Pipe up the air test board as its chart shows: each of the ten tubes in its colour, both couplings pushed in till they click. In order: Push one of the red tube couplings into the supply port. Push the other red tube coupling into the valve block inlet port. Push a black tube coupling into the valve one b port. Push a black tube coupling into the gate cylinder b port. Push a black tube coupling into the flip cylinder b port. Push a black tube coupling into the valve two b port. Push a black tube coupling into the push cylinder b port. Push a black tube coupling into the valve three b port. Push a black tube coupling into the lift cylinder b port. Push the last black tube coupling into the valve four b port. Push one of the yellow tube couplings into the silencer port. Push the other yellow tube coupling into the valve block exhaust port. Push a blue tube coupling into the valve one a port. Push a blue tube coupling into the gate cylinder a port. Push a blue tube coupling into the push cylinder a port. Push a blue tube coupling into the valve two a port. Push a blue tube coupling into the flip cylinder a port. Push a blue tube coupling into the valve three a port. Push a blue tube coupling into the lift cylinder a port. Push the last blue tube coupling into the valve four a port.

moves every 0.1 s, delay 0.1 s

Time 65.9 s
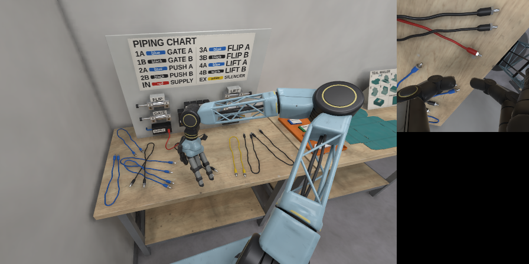C539 R487662379494599488561495421028t500473658i530624657m500525660r470625657e599563358 E484540

R501478508508522488500t500489501m500510501e472462487
R502476511507530486500t500488506m500511506e464453483
R502476513506536487500t500490508m500510508e460454482
R503480515503540490500t500494507e467465484
R504485516501543495500e477476486
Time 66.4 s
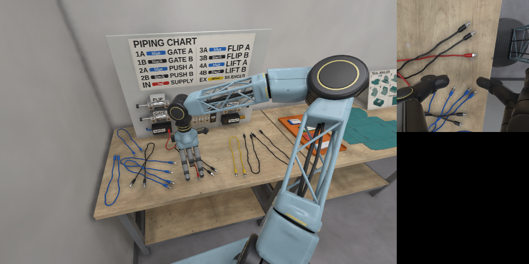C539 R489650385512599496505496400057t500459664i530624657m500540668r470625657e582542350 E484540

R505489517501544498500e484481487
R505491517502545499500t500499501m500500501e487484488
R505492517502545499500t500500499e489486488
R506492517501544499500e490486488
R506492515503542501500t500500499e492484484
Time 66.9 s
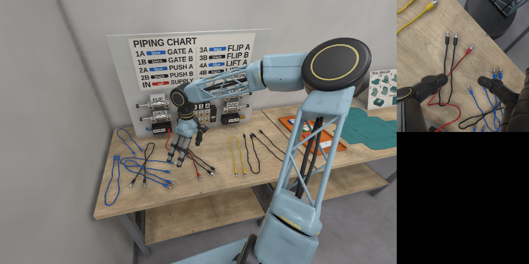C539 R491645394508599489427498431059t500458667i530624657m500541669r470625657e575533343 E484540

R505493513506539502500
R504494510509531504500
R503495507511522504500
R503497502512512503500
R501498500511505503500
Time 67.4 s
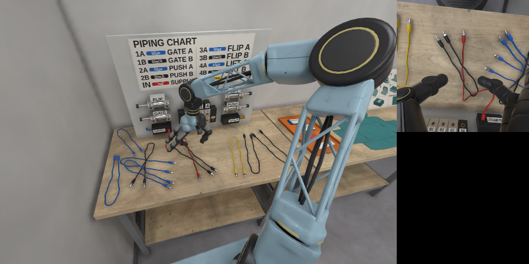C539 R493642400499600503403500477060t500457666i530624657m500541669r470625657e571522328 E484540

hold
R500500500502500501500
hold
hold
hold
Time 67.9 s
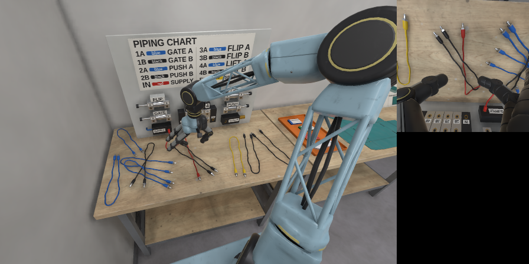C539 R493642400498600508402499478060t500457666i530624657m500541669r470625657e570520324 E484540

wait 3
R500501499
R500503499499500499500
R500504499e495500502
R499504499499499499500e493499500
R499504497499499499500e492498500
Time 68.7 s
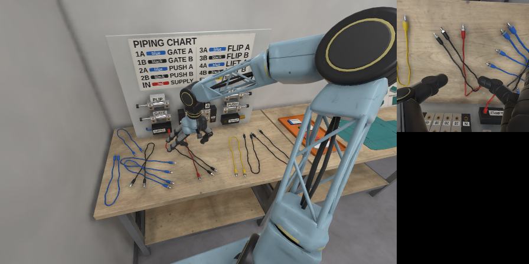C539 R493643399499600507402500478060t500457666i530624657m500541669r470625657e568520325 E484540

R499506498e491498501
R499507498498500499500e490498501
R499507497e489498501
R500507497498499499500e488497500
R500507497498499499500e487497500
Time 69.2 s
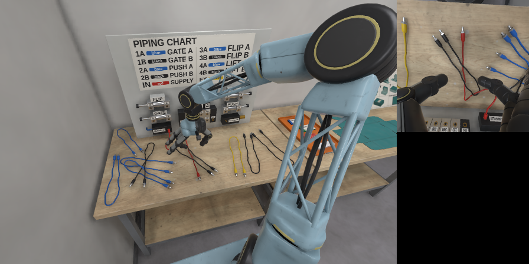C539 R492647398500600504403501477060t500457666i530624657m500541669r470625657e563519325 E484540

R499507497498499499500e486497500
R499507497498500499500e485497499
R500506497498500499500e484497499
R500505498499500498500e484497498
R500505498499500498500e484496497
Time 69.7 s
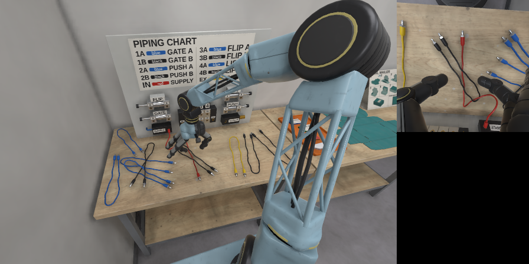C539 R492650396502600501403502476060t500457666i530624657m500541669r470625657e555517325 E484540

R500505498e483496497
R501504498499500499500e484496496
R501503498e484496495
R500502499499500500500e483496494
Re484496493
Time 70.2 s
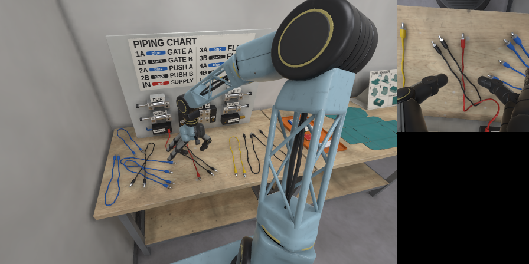C539 R492653395504600499403504476060t500457666i530624657m500541669r470625657e546515322 E484540

R501499500500500499500e485496492
R502498500e485496492
R501498501501500500500e486496491
R500497501e487496491
R501496501501501500500e488496491
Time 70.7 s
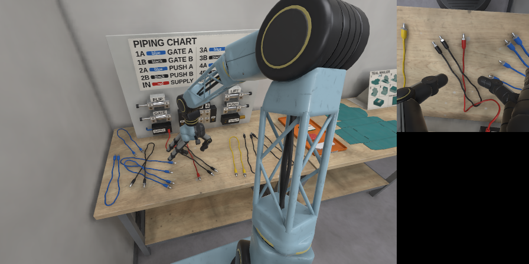C539 R493652395504600499403504476060t500457666i530624657m500541669r470625657e538513318 E484540

R501495502501501500500e488496490
R500494502502500501500e489496490
R500494502502500501500e491496490
R501494502502501501500e492497491
R500493503e492498490
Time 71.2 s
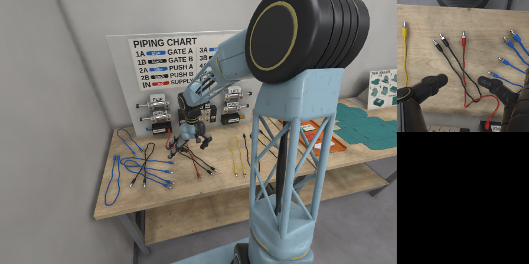C539 R493650397503600502403503477060t500457666i530624657m500541669r470625657e533511313 E484540

R500492502502500501500e493497490
R500493502502500501500e494497491
R501494503502500501500e495497492
R500494503502500501500e496498492
R500493502501501502500e496498492
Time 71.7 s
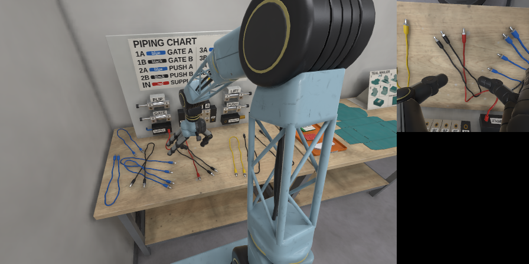C539 R493646398501600505403502478060t500457666i530624657m500541669r470625657e530509308 E484540

R500494502501501501500e497498493
R500495502501500501500e498498494
R500495501501500501500e498498495
R500496501501500501500e498498495
R500497501
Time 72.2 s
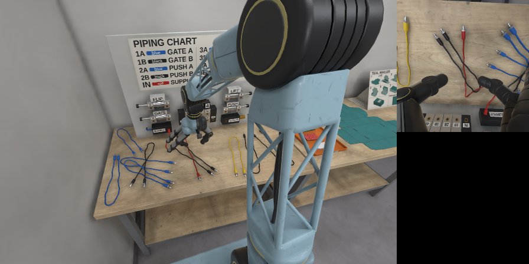C539 R493643399499600507402500478060t500457666i530624657m500541669r470625657e528509305 E484540

R501498501501500500500
R501498501
hold
hold
hold
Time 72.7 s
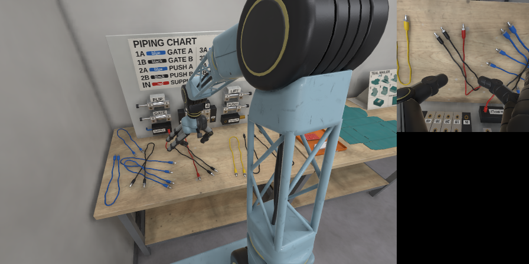C539 R493642400498600508402500478060t500457666i530624657m500541669r470625657e528508304 E484540

hold
R497497504500497501500t500503496m500497495
R493495510500493501500t500506492m500493491
R488492520501488501500t500509492m500491492
R482491529501482502500t500509494m500490495
R477493536501476502500m500490498
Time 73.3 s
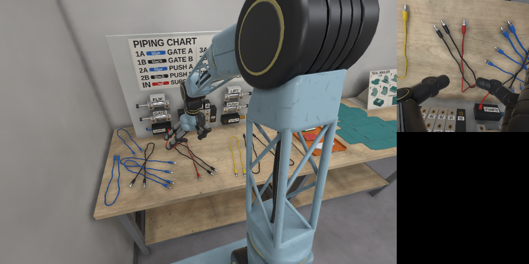C539 R489639406496600509406499465045t500464659i530624657m500533661r470625657e528510310 E484540

R474497541501474503500t500505499m500494499
R474506542500474503500t500503501m500495500
R476517539500475503500t500504501
R479529534501479503500m500499500
R483536527501483502500t500505499i500498502m500496498r500497502
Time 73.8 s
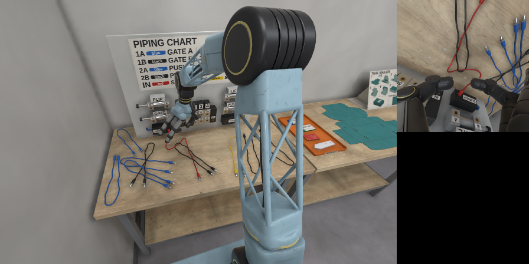C539 R475642427488599504433495426029t500471657i530624657m500524660r470625657e526521333 E484540

R488538520501489502500t500500501i500501500m500499500r500500501
R493535514501493502500t500499500m500498500e495518524
R497526506t500503499i500497503m500493498r500497503
R498516502t500501500i500499500m500501500r500501499
R500508500i500501499r500501499
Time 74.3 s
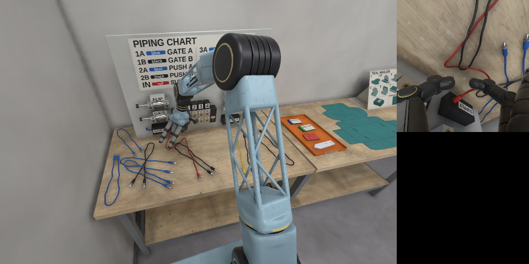C539 R470660435485599503446494416022t500474657i530623659m500519659r470623659e524530346 E484540

Rt500500501i500504497
Rm500502501
Ri500503497
R501501500t500502500m500499501
R502508499499500498500i500499501m500498499r500499501
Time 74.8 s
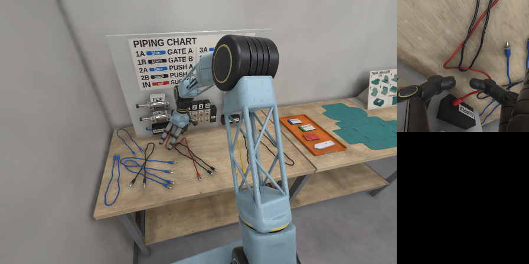C539 R470661435485599503446495416025t500474658i530625657m500523660r470624657e524530346 E484540

R504517498497499495500t500505498i500495504m500494497r500496504
R505528497496499493500t500501499i500500501m500498499r500500501
R505536496495500492500t500503499i500497503m500495499r500497503
R504535496496500494500t500499501i500503497m500502502r500502498
R502529498498500496500
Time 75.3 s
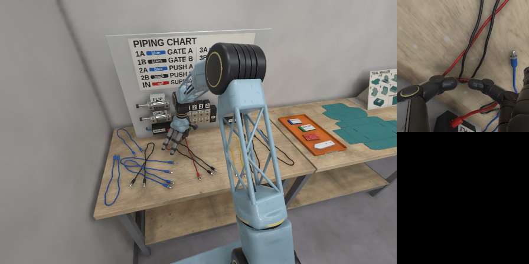C539 R473674434495600496446494416017t500478657i530623659m500518658r470622659e518538353 E484540

R501518499
R500510500i500505496r500504496
R501505499i500505496
Rt500499500
R500500500r500504496
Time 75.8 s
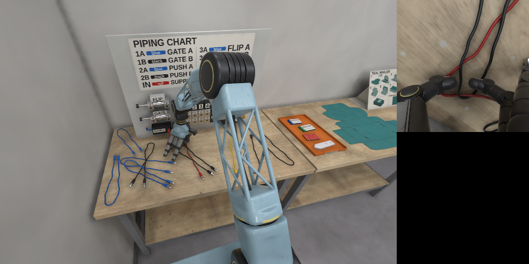C539 R473682433498600495446495416021t500477658i530623658m500521660r470622659e516541356 E484540

Rt500502500m500498500r500503497
Rt500505500m500495500
hold
Rt500504500m500495500
Rt500504500m500495500
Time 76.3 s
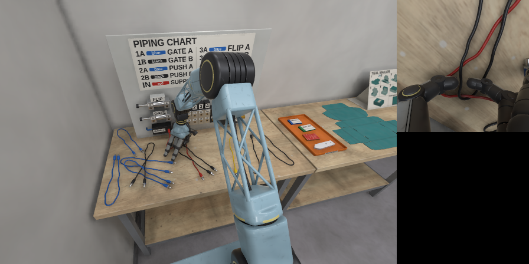C539 R473682433498600496446495416013t500480658i530625657m500516660r470621660e516541356 E484540

Rm500495500
Rt500504500m500495500
Rt500504500m500495500
Rt500504500m500495500
Rt500505500m500495500
